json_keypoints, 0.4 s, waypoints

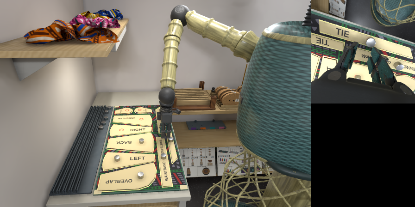R 523 -103 839, 0 0 -100, -31 95 0, 39. Base. Camera 374 756 1490, 21 -86 -47, -97 -24 1
{"arm": {"points": [522.8, -102.9, 958.6, 532.1, -130.6, 838.6, 514.1, -74.8, 838.6]}, "base": [0.0, 0.0, 0.000]}

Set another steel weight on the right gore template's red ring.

{"arm": {"points": [664.6, -105.3, 958.6, 673.9, -133.0, 838.5, 655.9, -77.2, 838.6]}}
